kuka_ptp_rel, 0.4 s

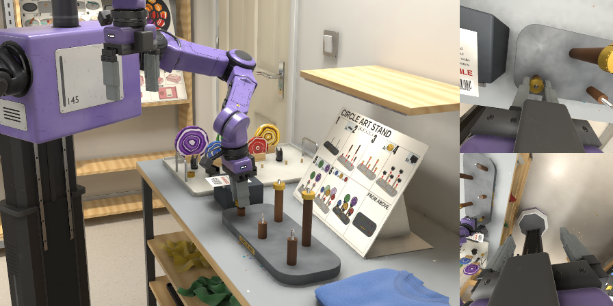R joints 146 39 62 111 98 106 -154, 404 -130 429, 0 0 -100, 0 -100 0, 94. L joints 59 66 94 124 -92 -97 151, 390 251 72, 7 11 -99, 85 -52 0, 29. Torso joints 814. Base. Camera 1250 -943 665, -57 76 -30, 80 60 0

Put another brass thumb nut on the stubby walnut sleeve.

R: PTP_REL {A1 -0.08, A2 -0.13, A3 -0.01, A4 -0.17, A5 0.01, A6 0.00, A7 -0.06}
L: PTP_REL {A1 -1.17, A2 -0.32, A3 0.72, A4 -0.58, A5 -0.63, A6 0.22, A7 -0.36}
L: GRIP(21.5)
